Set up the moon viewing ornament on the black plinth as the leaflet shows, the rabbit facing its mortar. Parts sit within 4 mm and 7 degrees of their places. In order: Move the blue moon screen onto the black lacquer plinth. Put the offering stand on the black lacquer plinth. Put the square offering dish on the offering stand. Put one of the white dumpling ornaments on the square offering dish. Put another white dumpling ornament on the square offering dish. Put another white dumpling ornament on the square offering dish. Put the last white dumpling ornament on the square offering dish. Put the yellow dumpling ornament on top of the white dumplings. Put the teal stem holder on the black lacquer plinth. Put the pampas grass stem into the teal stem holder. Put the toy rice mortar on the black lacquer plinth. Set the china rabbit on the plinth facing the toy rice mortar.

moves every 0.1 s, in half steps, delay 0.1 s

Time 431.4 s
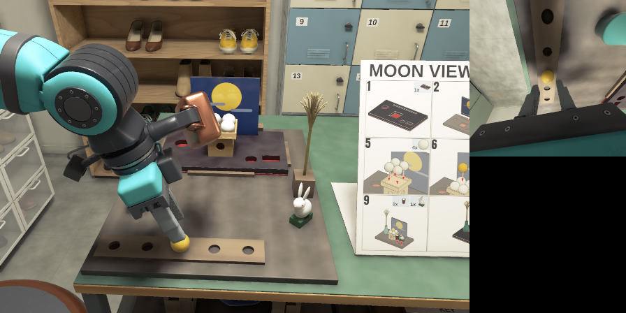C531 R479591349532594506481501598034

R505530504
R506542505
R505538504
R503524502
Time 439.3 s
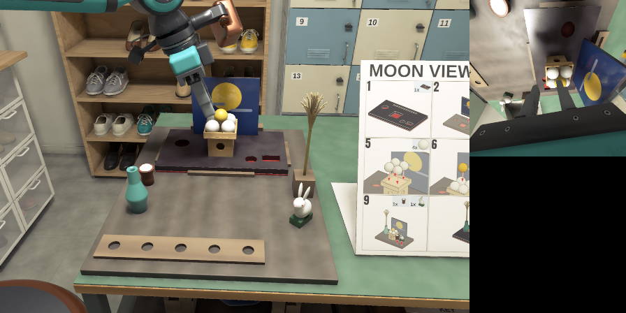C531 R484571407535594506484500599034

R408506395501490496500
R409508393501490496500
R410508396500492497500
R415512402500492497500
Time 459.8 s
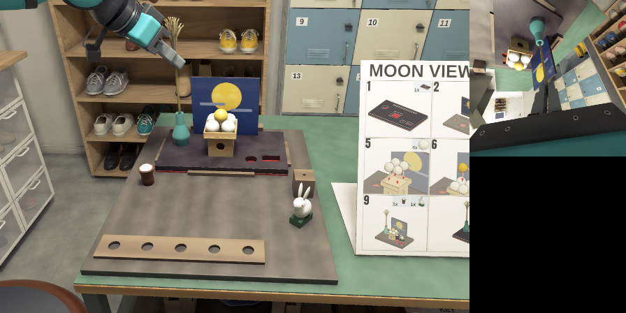C531 R472554428556571543439500579005

R497512500
R497512500
R497512500
R497510500
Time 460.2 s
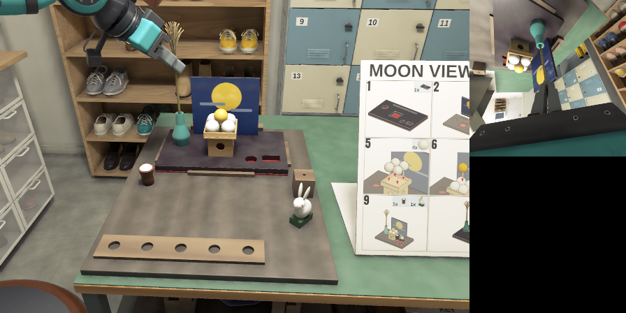C531 R472556428556571543439500579005

R497512500
R497512500
R497512500
R497508500
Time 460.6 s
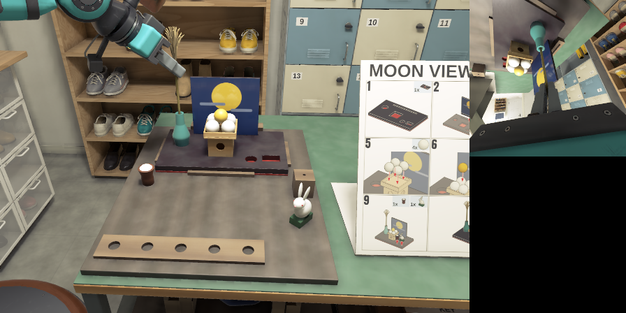C531 R472559428556571543439500579005

hold
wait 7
R498500499
R501502496502500501500
R501504496503500502500
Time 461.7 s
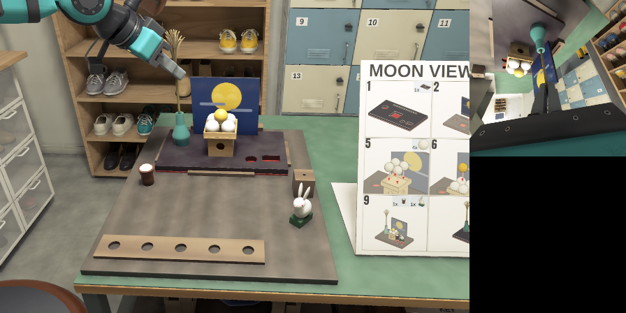C531 R472560428556571543439500579005

R501506496
R498510499
R498512499
R497512500
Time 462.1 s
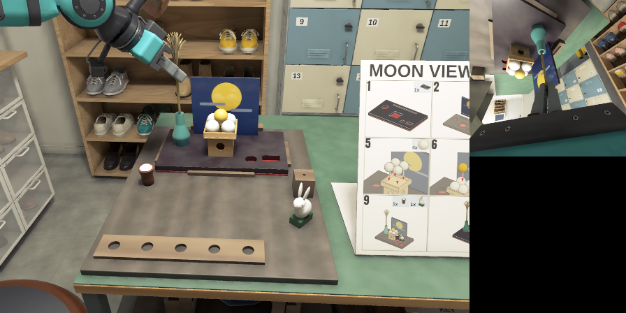C531 R472561427555571544439498579005

R497512500
R497508500
hold
hold
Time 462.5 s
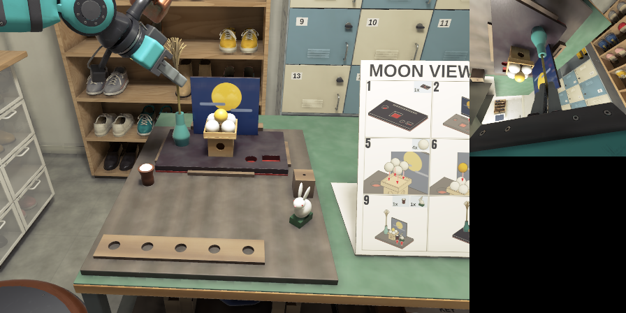C531 R472563427555571544439498579005

hold
R497498500501500498520
hold
hold
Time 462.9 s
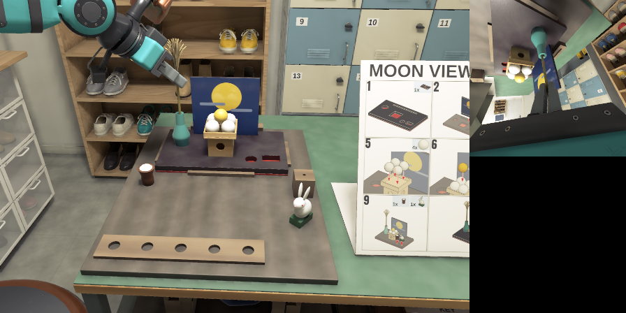C531 R472563427555571544439498579024

R498498499500500500500
hold
hold
R497498500
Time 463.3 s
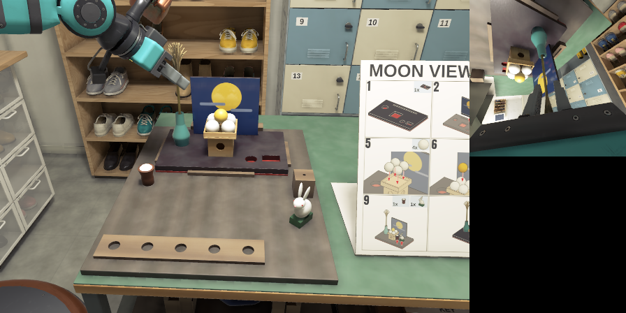C531 R472564427555571544439498579025

hold
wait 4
R485492489500500500524
R474486479
R458480460499502502500
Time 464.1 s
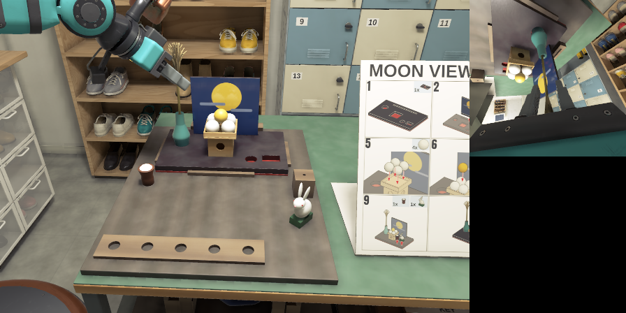C531 R471563426555571544439498579049

R452480443496506505500
R454484427491516513500
R462490416486526519500
R471496413482532524500
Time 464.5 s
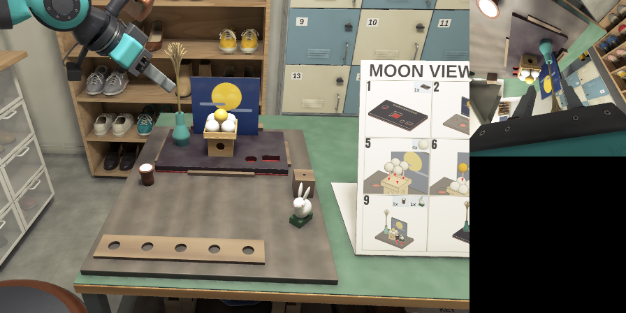C531 R465561417554574540443497582049

R478502415482536529500
R481510420483536530500
R482518426483536530500
R483530434485536531500
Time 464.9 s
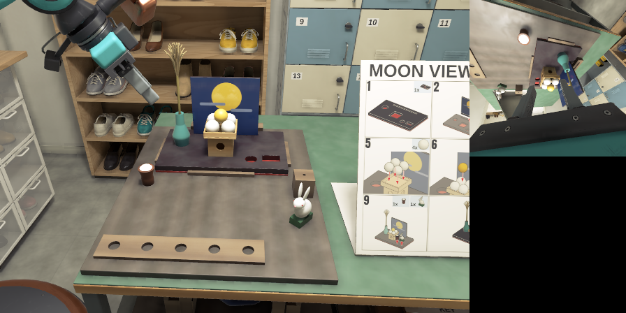C531 R461561404548585523460497592049

R485542445487536532500
R486554461488536533500
R488564472491536533500
R489570485493536534500
